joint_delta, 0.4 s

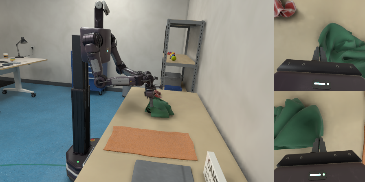R joints 11 0 -3 90 -8 -90 15, 546 -196 894, 18 0 -98, -6 -100 -1, 3. L joints 24 4 -50 78 39 -87 46, 541 55 882, 31 22 -93, 61 -80 2, 3. Torso joints 846. Base. Camera 585 -1554 1417, -11 95 -29, 99 14 6

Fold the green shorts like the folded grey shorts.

R468510501598500530501500 L509583477626505475470502 B500500500
